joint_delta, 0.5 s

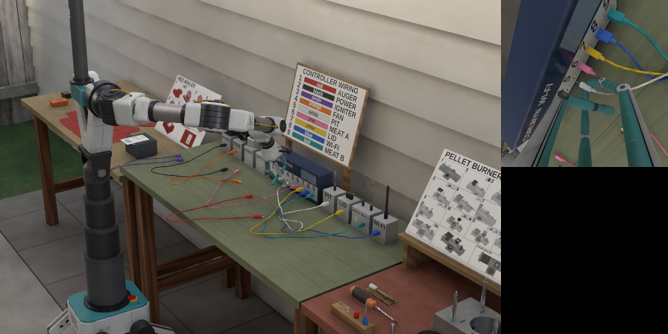R joints 98 56 -119 84 -97 45 30, 669 -328 50, 43 3 -90, -90 -6 -43, 39, tips 0 53 154, 11 5 201, -10 7 201. Torso joints 415. Base. Camera -837 -2693 1330, 45 80 -40, 87 -50 0

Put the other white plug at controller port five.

R498510499523441469579485t500500500i484499495m516496494
